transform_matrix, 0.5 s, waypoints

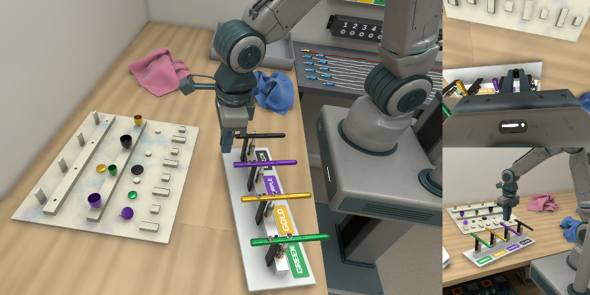R 450 200 910, 0 1 -100, 26 -97 -1, 12. Base. Camera 441 654 1341, 3 -72 -70, -99 -13 9
matrix: 0.965 0.262 -0.003 0.450 0.262 -0.965 0.011 0.200 0.000 -0.012 -1.000 0.910; gripper: 0.012
base: 0.000 0.000 0.000

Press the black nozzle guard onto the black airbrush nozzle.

matrix: 0.965 0.261 -0.003 0.456 0.261 -0.965 0.011 0.175 0.000 -0.011 -1.000 0.910; gripper: 0.000
